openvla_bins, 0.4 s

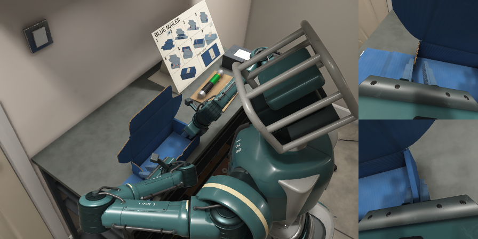R 27 57 1301, -41 42 81, 58 -57 59, 9. L -117 182 1132, -67 6 74, 58 -57 58, 24. Base. Camera 979, 1 -71 -70

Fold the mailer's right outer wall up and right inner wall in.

128 128 128 127 128 128 16 133 121 133 95 157 92 54 128 128 128
